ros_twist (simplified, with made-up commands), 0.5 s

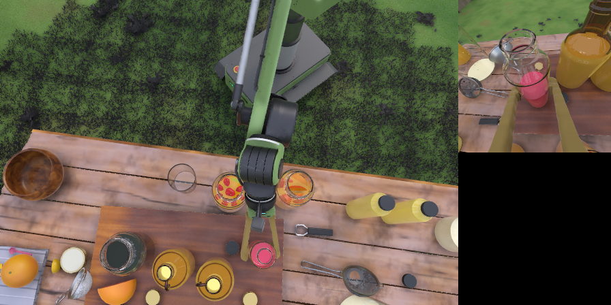R 813 707 150, 39 59 -71, 84 -55 0, 61. Camera 853 628 959, -16 -21 -97, -80 60 0

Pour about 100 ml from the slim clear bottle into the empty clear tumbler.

twist: {linear: {x: -0.001, y: -0.001, z: 0.114}, angular: {x: 0.00, y: 0.00, z: 0.00}}
gripper: {position: 0.041}
